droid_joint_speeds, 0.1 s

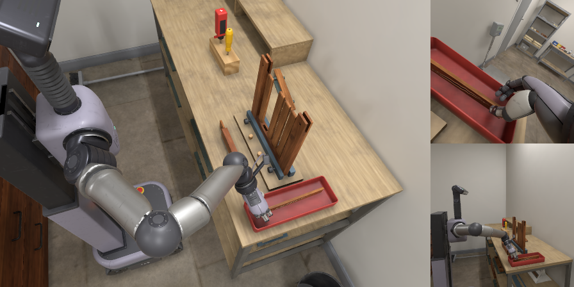R joints 123 62 41 110 58 83 -34, 507 -345 47, 34 0 -94, 0 -100 0, 20, tips 13 23 105, 20 56 106, 5 55 105, -8 34 55. Torso joints 700. Base. Camera 260 -578 877, 18 51 -84, 95 -32 1

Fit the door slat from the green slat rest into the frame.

[0.19, -0.13, 0.10, 0.50, -0.13, 0.02, -0.01, 0.76, 0.000, 0.000, 0.000, 0.000, 0.000, 0.000, 0.000, 0.000, 0.000, 0.000, 0.000, 0.000, 0.000, 0.000, 0.000, 0.00]
